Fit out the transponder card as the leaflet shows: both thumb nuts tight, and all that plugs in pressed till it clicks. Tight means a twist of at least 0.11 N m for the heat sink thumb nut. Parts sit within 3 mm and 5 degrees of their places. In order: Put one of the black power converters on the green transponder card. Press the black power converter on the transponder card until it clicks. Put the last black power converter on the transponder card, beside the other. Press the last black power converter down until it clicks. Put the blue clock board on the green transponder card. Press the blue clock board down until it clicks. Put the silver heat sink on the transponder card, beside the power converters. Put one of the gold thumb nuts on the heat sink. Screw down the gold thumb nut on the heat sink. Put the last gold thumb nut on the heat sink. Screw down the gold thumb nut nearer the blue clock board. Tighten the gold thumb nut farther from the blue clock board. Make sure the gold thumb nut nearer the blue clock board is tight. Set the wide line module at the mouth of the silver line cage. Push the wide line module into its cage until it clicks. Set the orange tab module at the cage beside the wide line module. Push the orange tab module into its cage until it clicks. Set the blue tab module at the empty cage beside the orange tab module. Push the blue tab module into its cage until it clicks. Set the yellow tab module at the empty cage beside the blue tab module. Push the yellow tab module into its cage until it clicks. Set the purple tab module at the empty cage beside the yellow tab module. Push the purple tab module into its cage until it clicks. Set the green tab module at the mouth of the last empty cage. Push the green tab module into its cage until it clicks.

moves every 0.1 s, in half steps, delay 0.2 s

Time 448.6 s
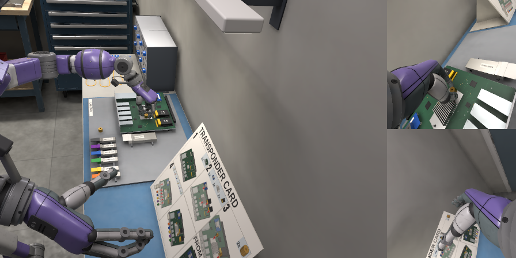C538 R485600330572527564557530423096t515488623i521606624m504606625r487607622e416636274 L473690514500600500401499512006t515468624i516438625m506456564r490458556e375642514

L502500501500398500500
L500498500500394500500t501501500m500500501
L499500502501392498500t500501500m500500502r500501504
L500500503502404501500i499500500r500501505
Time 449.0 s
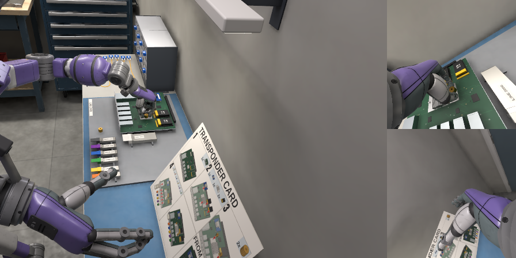C538 R485600330572527564557530423096t515488623i521606624m504606625r487607622e416636274 L473690514499600500417499444007t515469624i516438625m506456564r490458556e379648511

L500500500502444501500t500501500m500500502
Li500499500m500500502r500500504
Li500499500m500500507r500501504
hold
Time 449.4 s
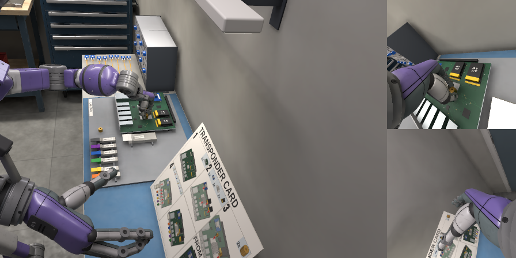C538 R485600330572527564557530423096t515488623i521606624m504606625r487607622e416636274 L473689514501600500458501409008t515470624i515437625m506457566r490459561e388652507

L500500500t500497500i500503500m500500506r500500503
L500500500499502502500t501490498i501508498r500500501
L500500500t500500501i500499500r500500501
L500500500500502500500t500497499i500502499
